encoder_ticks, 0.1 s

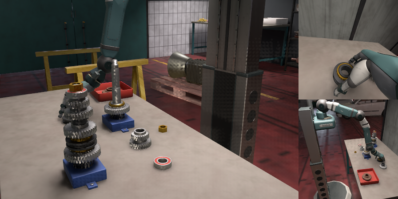R joints 17 100 67 -31 37, 632 -143 803, 30 29 -91, 69 -72 0, 64, tips 15 -7 125, 15 100 126, 6 44 74. Torso joints 936. Base. Camera 983 873 1201, -54 -78 -31, -82 58 -2
2243,3186,2815,1699,2474,64,15,-7,125,15,100,126,6,44,74,936,0,0,2048

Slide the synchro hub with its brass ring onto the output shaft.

2242,3194,2804,1700,2476,64,15,-6,125,15,101,126,6,44,74,936,0,0,2048
